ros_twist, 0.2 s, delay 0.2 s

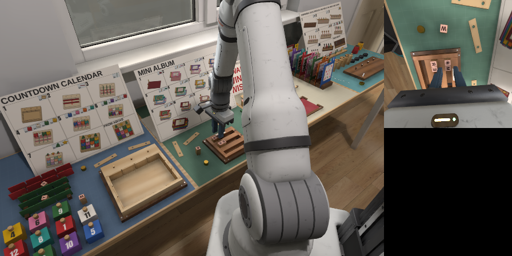R 229 -449 801, 0 -1 -100, 75 -66 1, 27. Base. Camera 133 238 1416, 21 -73 -65, -97 -26 -3

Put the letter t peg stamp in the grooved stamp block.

twist: {linear: {x: 0.203, y: 0.164, z: 0.048}, angular: {x: -0.01, y: -0.01, z: 0.65}}
gripper: {position: 0.035}
cmd_vel: {linear: {x: 0.000, y: 0.000}, angular: {z: 0.00}}
